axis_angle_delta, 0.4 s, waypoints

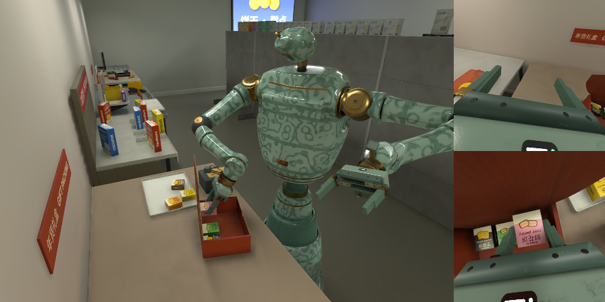R 483 -122 83, 43 -33 -84, -62 -79 0, 54. L 514 381 355, 97 -12 -22, -16 -96 -21, 110. Base. Camera 1104 552 742, -67 -62 -42, -67 74 -1

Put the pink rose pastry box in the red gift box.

right position: 0.0 -0.3 -3.8; rotation: 0.38 -0.66 0.65 0.7; gripper: 5.2
left position: -0.1 0.0 0.1; rotation: -0.08 -0.98 0.18 0.2
base: 0.0 0.0 0.0
